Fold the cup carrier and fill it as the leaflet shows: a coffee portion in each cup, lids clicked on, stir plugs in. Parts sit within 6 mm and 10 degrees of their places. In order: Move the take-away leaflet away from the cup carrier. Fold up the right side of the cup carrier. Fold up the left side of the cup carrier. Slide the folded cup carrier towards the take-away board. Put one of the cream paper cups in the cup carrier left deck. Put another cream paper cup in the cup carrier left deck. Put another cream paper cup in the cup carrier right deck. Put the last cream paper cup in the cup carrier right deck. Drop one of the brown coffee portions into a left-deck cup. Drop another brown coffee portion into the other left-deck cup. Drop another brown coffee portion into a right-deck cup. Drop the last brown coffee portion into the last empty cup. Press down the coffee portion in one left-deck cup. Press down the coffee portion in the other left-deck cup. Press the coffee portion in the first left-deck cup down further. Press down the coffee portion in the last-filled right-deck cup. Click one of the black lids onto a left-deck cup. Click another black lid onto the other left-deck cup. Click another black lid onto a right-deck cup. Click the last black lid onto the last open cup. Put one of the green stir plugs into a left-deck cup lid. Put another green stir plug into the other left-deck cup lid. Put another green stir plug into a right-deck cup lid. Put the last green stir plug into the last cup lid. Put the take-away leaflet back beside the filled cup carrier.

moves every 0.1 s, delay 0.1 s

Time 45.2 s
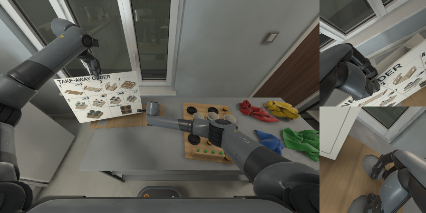C549 R494659368499600500511500599016t516523608i526567609m506544564r487542557e569590295 L418580377506594466519466408000t516462623i524447624m506448624r487448621e395551286 E500549

R509500461500493500500e531503489
R509500461499493500500e529504488
R509500463499494500500e525503489
R509500465500494499500
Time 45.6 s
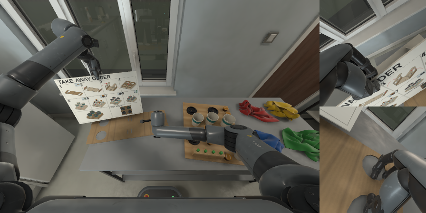C549 R498659353499600500502500600016t516523608i526567609m506545564r486543556e579592291 L418580377507594466519466408000t516462623i524447624m506448625r487448621e395551286 E500549

R507500471500495500500
R505501478
R504501483
R504501484
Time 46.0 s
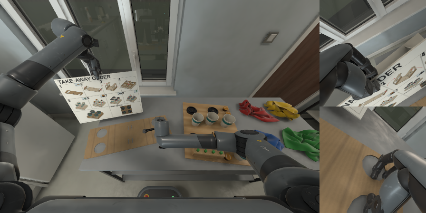C549 R501659340499600500496500600016t516523608i526567610m506545564r486543556e588593286 L418580377506594466519466408000t516462623i524447624m506448625r487448621e395551286 E500549

R503501488
R502501494
hold
hold
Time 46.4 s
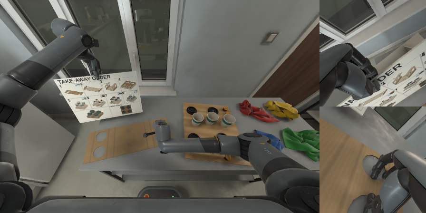C549 R502659336499600500496500600016t516523608i526568609m506545564r486543556e589594284 L418580377506594466519466408000t516462623i524447624m506448625r487448621e395551286 E500549

L499510500500503498500
L498520501501505496500
L497521504501504497500
L497517509500502499500
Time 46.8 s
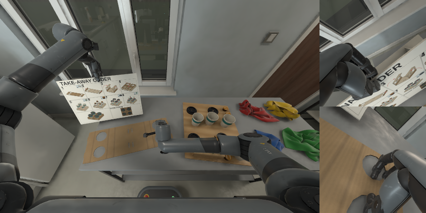C549 R502659336499600500496500600016t516523608i526567609m506545564r486543556e589594284 L418585377508594467514466407000t516462623i524447624m506448625r487448621e394554285 E500549

L498513514
L497508518
L497507518
L497507517
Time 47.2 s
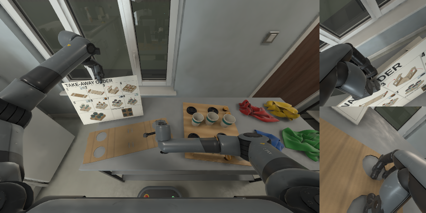C549 R502659336499600500496500600016t516523608i526567609m506545564r486543556e589594284 L416591384508594466513465407000t517462623i524447624m506448624r487448621e400555291 E500549

L497507515
L497506514
L497506514
L498505513
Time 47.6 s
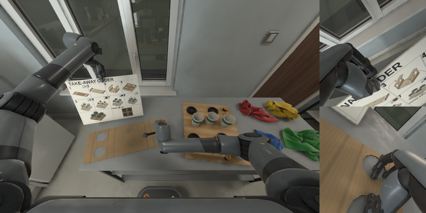C549 R502659336499600500496500600016t516523608i526567609m506545564r486543556e589594284 L415593390508594466513465407000t517461623i524447624m506448625r487448621e404555295 E500549

L499503507
L500500502
hold
hold
